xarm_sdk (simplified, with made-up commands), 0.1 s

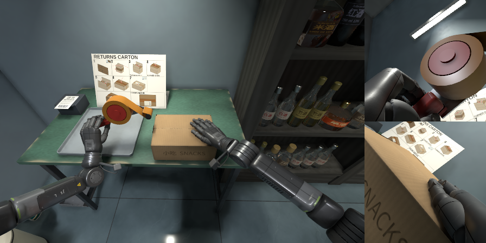R 550 -58 806, 37 27 -89, 72 52 46, 28, tips 49 105 74, 27 143 97, 5 153 102, -18 145 97, -40 123 85. L 563 359 903, 100 1 -8, -8 -11 -99, 13, tips 23 -34 123, 18 -65 126, 3 -61 125, -13 -58 119, -28 -60 109. Base. Head 3 41. Camera 104 6 1364, 72 4 -69, 6 -100 0
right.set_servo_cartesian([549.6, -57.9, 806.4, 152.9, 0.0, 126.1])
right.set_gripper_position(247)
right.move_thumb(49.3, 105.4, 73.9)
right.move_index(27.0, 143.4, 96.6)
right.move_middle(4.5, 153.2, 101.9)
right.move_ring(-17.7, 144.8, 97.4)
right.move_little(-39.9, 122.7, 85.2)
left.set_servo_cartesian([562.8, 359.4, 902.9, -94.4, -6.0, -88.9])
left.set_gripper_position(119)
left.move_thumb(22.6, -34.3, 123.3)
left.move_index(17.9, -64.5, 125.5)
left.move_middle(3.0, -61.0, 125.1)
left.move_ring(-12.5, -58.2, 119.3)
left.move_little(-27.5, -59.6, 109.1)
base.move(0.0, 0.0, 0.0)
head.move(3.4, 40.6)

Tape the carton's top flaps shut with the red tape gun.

right.set_servo_cartesian([546.9, -59.6, 794.7, 154.9, 0.2, 126.1])
right.set_gripper_position(216)
right.move_thumb(51.4, 105.0, 74.7)
right.move_index(27.0, 140.2, 100.1)
right.move_middle(5.0, 147.2, 108.6)
right.move_ring(-18.0, 142.0, 100.3)
right.move_little(-39.9, 122.9, 84.7)
left.set_servo_cartesian([563.4, 353.5, 915.0, -93.3, -4.5, -89.5])
left.set_gripper_position(0)
left.move_thumb(23.8, -71.3, 103.3)
left.move_index(19.6, -42.7, 117.1)
left.move_middle(4.3, -48.3, 118.7)
left.move_ring(-12.2, -56.0, 118.5)
left.move_little(-27.5, -57.8, 109.1)
